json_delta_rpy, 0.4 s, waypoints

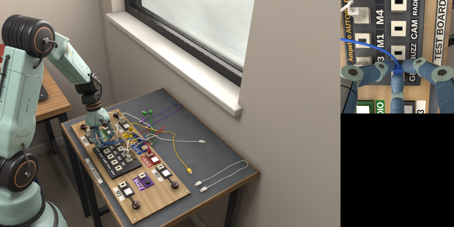R 330 19 61, -11 -28 -95, -64 75 -15, 12, tips 0 -13 146, 13 9 146, -12 7 145. Base. Camera -280 -744 934, 64 46 -61, 58 -81 0

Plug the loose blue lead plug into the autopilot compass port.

{"arm": {"position": {"x": 0.0, "y": 0.0, "z": -4.0}, "rotation": {"roll": 0.0, "pitch": -0.1, "yaw": 0.0}, "grip": 0.00, "thumb": {"thumb_x": 0.0, "thumb_y": 7.7, "thumb_z": -3.0}, "index": {"index_x": -8.5, "index_y": -6.5, "index_z": -3.9}, "middle": {"middle_x": 5.2, "middle_y": -3.1, "middle_z": -3.0}}, "base": {"forward": -0.1, "left": 0.0, "turn_left": 0.0}}
